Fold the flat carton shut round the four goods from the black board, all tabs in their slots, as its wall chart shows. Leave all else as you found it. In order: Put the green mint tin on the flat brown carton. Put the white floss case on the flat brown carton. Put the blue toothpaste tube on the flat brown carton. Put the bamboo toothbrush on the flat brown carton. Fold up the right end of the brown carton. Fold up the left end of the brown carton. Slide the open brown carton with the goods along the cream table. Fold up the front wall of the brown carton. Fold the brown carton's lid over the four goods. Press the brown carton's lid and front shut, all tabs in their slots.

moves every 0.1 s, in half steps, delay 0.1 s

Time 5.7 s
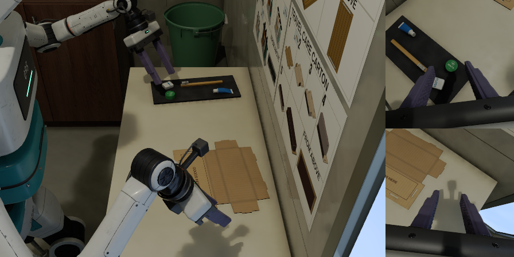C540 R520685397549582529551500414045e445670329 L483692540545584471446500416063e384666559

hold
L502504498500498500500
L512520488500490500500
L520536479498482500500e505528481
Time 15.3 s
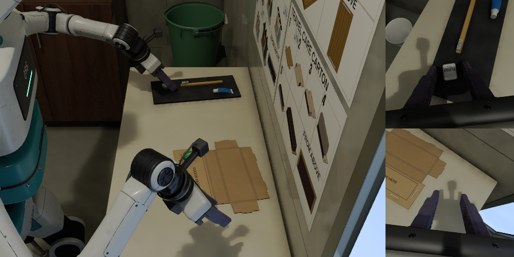C540 R520685397549582530551500414045e445670329 L485707553545584530555501417033e387654566

hold
hold
L500496500
L500488500500500500495
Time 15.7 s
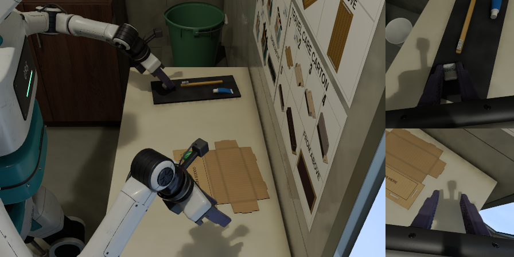C540 R520685397549582530551500414045e445670329 L485706553545584530555501417027e387654566

L500474500
L500452500
L502440500
L500460500
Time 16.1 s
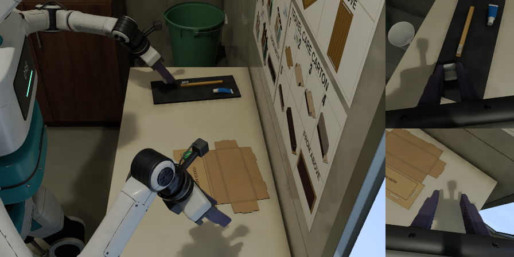C540 R520685397549582530551500414045e445670329 L485697553545584530555500417027e389651567

L500486502
L500498502
hold
hold
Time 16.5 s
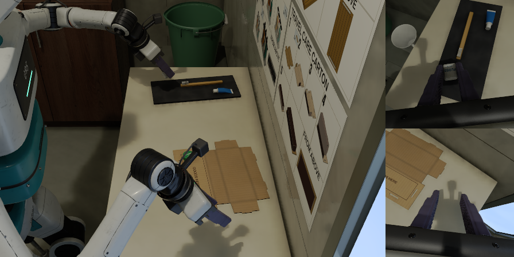C540 R520685397549582530551500414045e445670329 L485695553545584530555501417027e389651567

hold
L509500473500516500500
L515500448500532500500
L517498438500536500500
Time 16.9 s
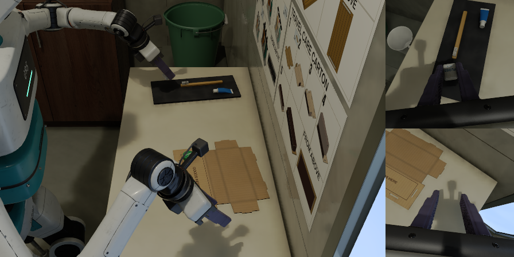C540 R520685397549582530551500414045e445670329 L487695547548584525545501411027e390651566

L515498436498536500500
L515500436498536500500
L515498436498536500500
L515498436498536500500
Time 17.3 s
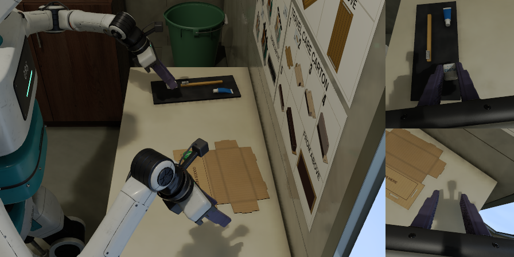C540 R520685397549582530551500414045e445670329 L490695535553584512522500402027e391653566

L515498436500538498500
L513500437500538500500
L513498437498536500500
L515498438498536500500
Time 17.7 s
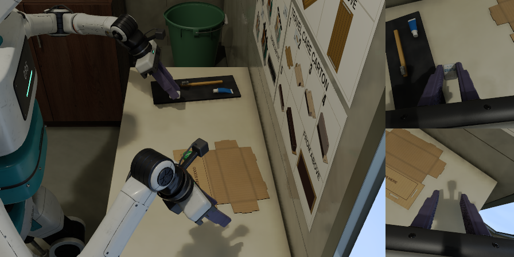C540 R520685397549582529551500414045e445670329 L493694519554584495490500401027e396655564

L513500437500536500500
L513498437500536500500
L511498437500536500500
L511498437498536500500
